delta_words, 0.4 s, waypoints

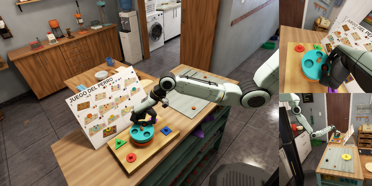R -57 602 538, -2 99 -12, -99 0 12, 13, tips 22 33 128, 23 78 130, 8 53 83, -13 49 74. Base. Camera 1590, -8 59 80, 99 13 0

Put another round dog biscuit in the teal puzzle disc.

R right 124 down 3 away 68 ccw 1 open 4t500498500i500503500m500500506r500499506
